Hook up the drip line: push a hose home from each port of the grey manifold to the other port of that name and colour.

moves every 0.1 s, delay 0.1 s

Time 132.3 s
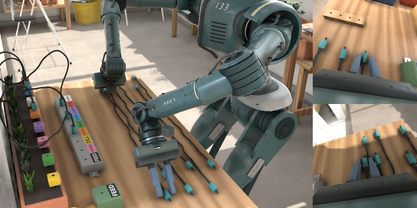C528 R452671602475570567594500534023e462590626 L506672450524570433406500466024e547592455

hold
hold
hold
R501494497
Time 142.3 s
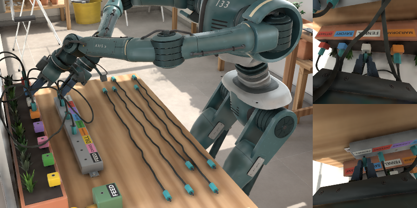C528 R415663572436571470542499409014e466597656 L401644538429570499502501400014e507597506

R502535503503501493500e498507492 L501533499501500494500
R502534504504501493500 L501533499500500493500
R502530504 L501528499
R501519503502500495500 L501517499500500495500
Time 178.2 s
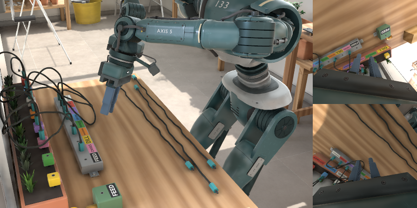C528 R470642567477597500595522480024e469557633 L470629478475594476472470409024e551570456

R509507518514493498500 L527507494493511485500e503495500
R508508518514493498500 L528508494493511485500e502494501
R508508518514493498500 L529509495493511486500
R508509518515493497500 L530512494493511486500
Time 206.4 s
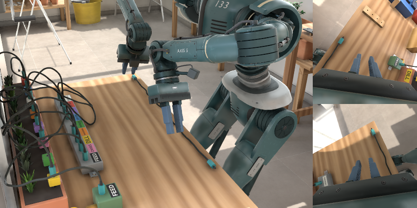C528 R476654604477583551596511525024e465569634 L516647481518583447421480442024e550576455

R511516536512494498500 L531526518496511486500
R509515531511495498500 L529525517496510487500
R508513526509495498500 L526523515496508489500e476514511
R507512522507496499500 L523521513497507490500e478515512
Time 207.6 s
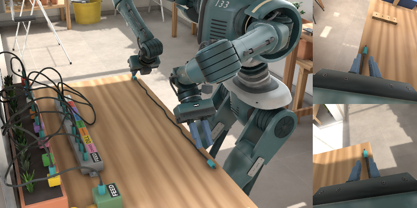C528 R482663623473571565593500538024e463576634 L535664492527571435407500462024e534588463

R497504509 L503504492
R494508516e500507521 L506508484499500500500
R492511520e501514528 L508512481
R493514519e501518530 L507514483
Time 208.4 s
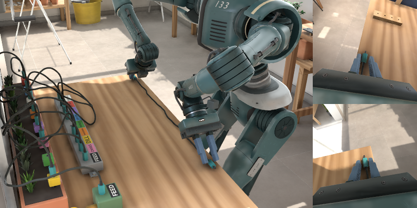C528 R478672633473571565593500538024e463586648 L539672483527570434407500462024e541591459

R500504500 L500503500
R500503500
hold
hold
R500503500499500500476 L500503500501500500476
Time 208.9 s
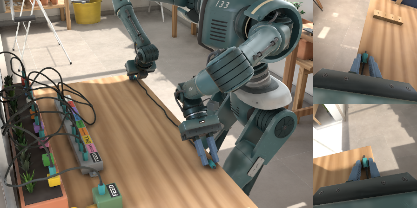C528 R478672633473571566593500538023e463586647 L539672483527570434407500462024e540591459

hold
hold
hold
hold
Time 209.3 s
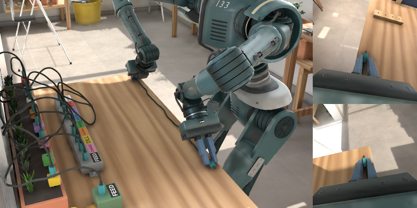C528 R479672634474571566593499538014e463586647 L539672483527570434407500462014e540591459

hold
R497495497497501501500 L498496499501498502500
R496482494493504502500 L496483499503495506500
R496467491489507503500 L491468499504492511500
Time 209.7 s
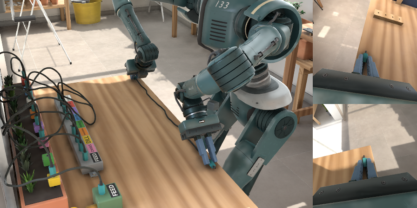C528 R478669632474573563594502535014e464583650 L538669483526572436409497459014e543589457

R493459487486508504500 L486461498505490513500
R487458483485509504500 L478460495505489514500
R481459481484510504500 L471460492506489515500e529475493
R478460480484510504500 L467462490506489515500
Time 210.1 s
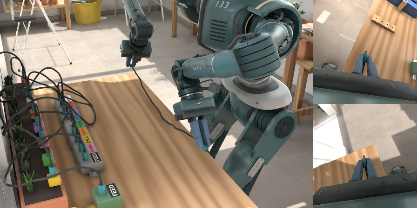C528 R473652626477584549597514521014e471572664 L529653481520582446418484445014e556578453

R475461478484510504500 L463463489506488515500
R473463476484510504500e512487512 L461465488506488515500
R472464474484510504500e509488508 L458465487506489515500
R472467473484509504500e506490504 L457467487505489515500
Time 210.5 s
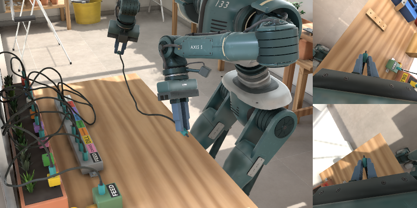C528 R463638617478591534598521505014e476568670 L515640477511589455431474432014e562573452

R472469471484509504500e503491499 L455469486506489515500
R473473468484509504500e500492495 L455472487506489515500
R474476465484510504500e497494491 L456474487506489515500
R475479463484510504500e495495488 L456476488505489516500
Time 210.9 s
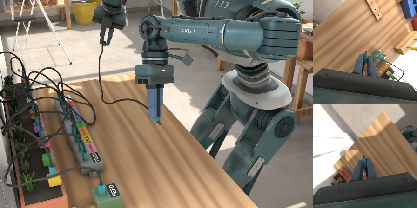C528 R451625603476596513595526483014e477563668 L495626471497594465452468418014e562569453

R476482460483509504500e494495485 L455478488505489516500
R477486457483509505500 L455481488506489515500
R478489454483510505500 L455483488506489515500
R479492452483510504500 L454486488506489516500
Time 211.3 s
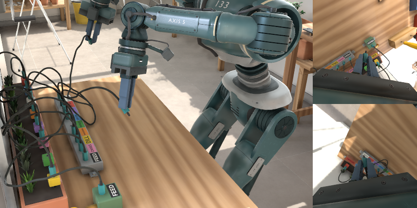C528 R441618585471595494590525464014e473562661 L476618466482594471473467409014e556568455

R480494451484509504500 L455488489506489516500e483498507
R481497449484509504500 L455490489506488516500
R483499448483509505500 L456491490505488515500
R486502449483509505500e492504472 L457494490505489515500
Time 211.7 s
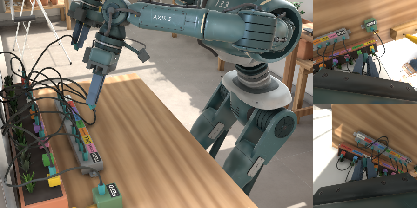C528 R433617564463590478582520447014e469563649 L457613462467591475496472404014e549568458

R488505448483510504500e493503470 L458494491506489516500
R492510449484510504500 L462496492506489516500
R498515450484509504500 L465497493506489515500
R503524455485508504500 L470500496505489515500
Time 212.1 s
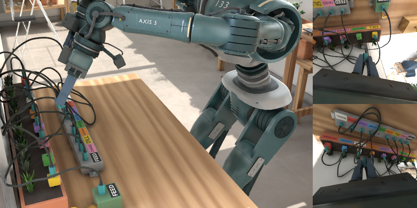C528 R429619545455582465574512433014e467564639 L442612459453585476514480403014e543570460

R508535461487507504500 L476503499506488515500
R509544470489506503500 L484514502505489515500e501509497
R508548480492504502500 L491530503505491513500e504513494
R505548487495502501500 L496541503504493510500
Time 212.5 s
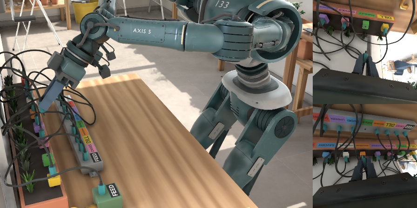C528 R432637530447573456566502424014e463576626 L433617459439574473534494406014e541575461

R504545492497501501500e497528489 L498544503503495506500
R502538496498501501500e499521490 L499539501501497504500
R501530498 L500532501
R500524499 L500525500
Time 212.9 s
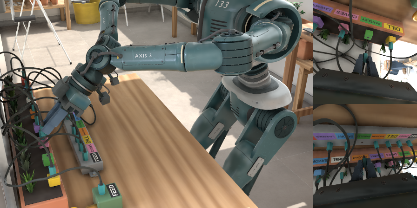C528 R433653527446571454564500423014e462586622 L432634459436571472540499408014e541583459

R500516500 L500515500
R501510500 L500510501501500500500
R500504500499501500500 L500504500
hold
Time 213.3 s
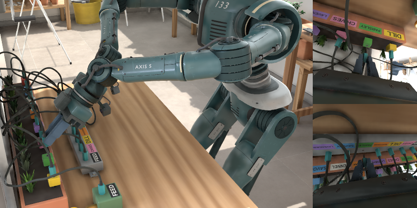C528 R433658527446570454564500423014e462590621 L432638459435571472540500408014e540586459

R500500501500500500500
hold
hold
R500504500 L500504500
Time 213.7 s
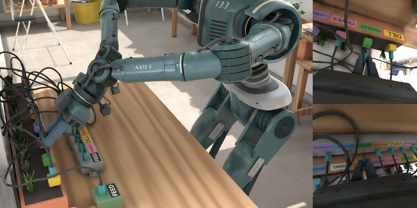C528 R433658527446570454564500423014e462590621 L432638459435571472539500408014e541586459

R500508500501500499500 L501508500500500501500
R500509500 L501510500e499501500
R500508500 L500509500
R500510500 L499510501
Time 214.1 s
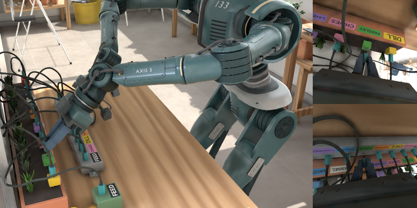C528 R433661527446571455564500423014e462591620 L433642459435571472540501408014e541586459

R500511501500500499500 L500512501500500499500
R500508500 L500508500
hold
R500505501
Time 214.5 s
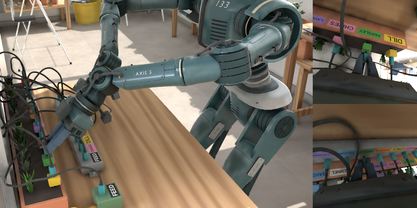C528 R433663527446571454564499423014e462593620 L432644459434570472540500408014e540587459

R500505501
hold
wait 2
R500512501502501498500 L501515500501499497500
R501520502503501497500 L501523500502499496500
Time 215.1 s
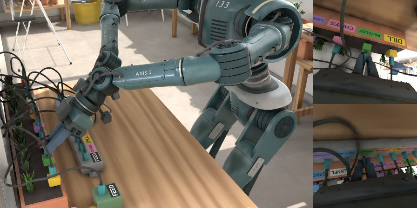C528 R433663527446571454564499423014e462594620 L432644459434570472540500408014e540588460

R501527503504501495500e502508493 L501532500503500494500
R501533503504501494500e502509493 L502539499503500493500
R501534504 L502540499
R501530503 L502536499
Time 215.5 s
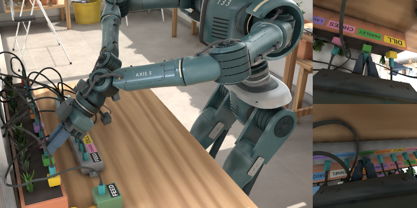C528 R433664527446571455563499422014e463594619 L432645459435570472540501408014e539588460

R501517502504500496500 L502521500502500494500
R500506501502499498500 L501508500501501497500
R500501501501499499500 L501502500500501498500
R500497500501499500500 L500497500
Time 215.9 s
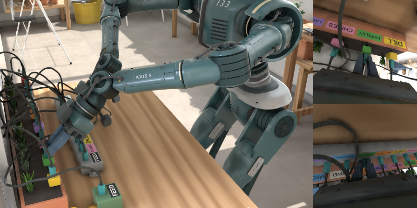C528 R433665527446571454564499423014e462595620 L432646459434570472540501408014e540589459

R500496500 L500496500500500499500
hold
hold
hold
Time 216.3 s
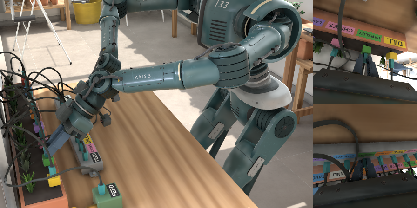C528 R433665527447572455564499423014e462594620 L432646459435571472540501408014e540589459

hold
R500496501500500501510 L501496500500500501510
hold
hold
hold
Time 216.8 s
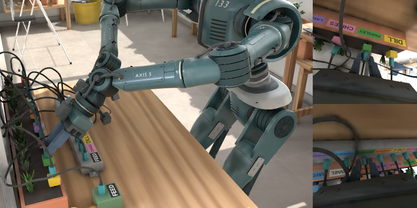C528 R433663527446571455564500423024e462593620 L432644459434570472540501408024e540588459

R501501501 L502501501
R507493505 L510491505
R513484510e498487511 L519480509e515485492
R519475513e498481515 L528470512e523481489
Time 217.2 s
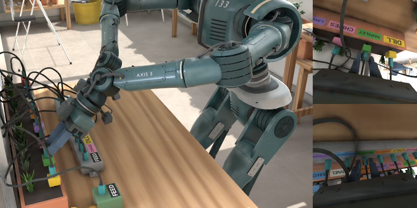C528 R434662529446571455564500423024e462591622 L435642461434570472540501408024e544586457

R522469515e499478517 L535466515
R524467515e500478517 L541472517500500499500
R524466515e501479516 L546480519
R524467513e502478513 L549488520
